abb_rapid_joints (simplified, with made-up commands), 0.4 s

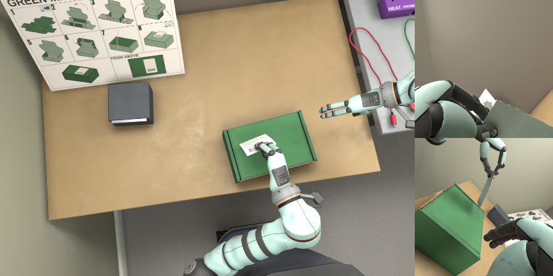R joints 48 38 -23 70 126 -95 -39, 543 -174 951, 2 26 -96, 6 96 26, 81, tips 13 -11 103, 18 89 104, 3 89 106. L joints 29 9 -48 119 -13 -112 84, 471 59 1016, 64 26 -73, -74 -8 -67, 0, tips 13 -37 103, 18 -44 104, 2 -43 105. Torso joints 292. Base. Camera 358 208 1810, 20 -3 -98, -14 -99 0
T_ROB_R: MoveAbsJ [48.1,38.3,-23.3,69.8,126.0,-95.5,-38.9], v10, fine, tool0;
T_ROB_R: g_MoveTo 80.6;
T_ROB_R: Set_thumb [12.6,-10.7,103.2];
T_ROB_R: Set_index [17.9,89.1,104.0];
T_ROB_R: Set_middle [3.2,89.5,105.6];
T_ROB_L: MoveAbsJ [29.2,8.8,-47.7,118.6,-13.1,-111.8,84.4], v10, fine, tool0;
T_ROB_L: g_MoveTo 0.0;
T_ROB_L: Set_thumb [13.2,-36.8,103.1];
T_ROB_L: Set_index [18.2,-44.0,104.3];
T_ROB_L: Set_middle [1.9,-42.6,105.1];
Set_torso [291.8];
Set_base [0.0,0.0,0.0];

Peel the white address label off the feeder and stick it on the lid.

T_ROB_R: g_MoveTo 80.5;
T_ROB_R: Set_thumb [12.7,-10.0,103.5];
T_ROB_R: Set_index [17.8,88.5,104.1];
T_ROB_L: MoveAbsJ [33.3,6.7,-62.1,97.8,-38.1,-106.6,107.0], v300, fine, tool0;
T_ROB_L: g_MoveTo 0.5;
T_ROB_L: Set_thumb [15.8,-60.4,90.3];
T_ROB_L: Set_index [15.7,-25.8,94.4];
T_ROB_L: Set_middle [4.3,-31.8,98.6];
Set_base [0.2,0.0,0.0];
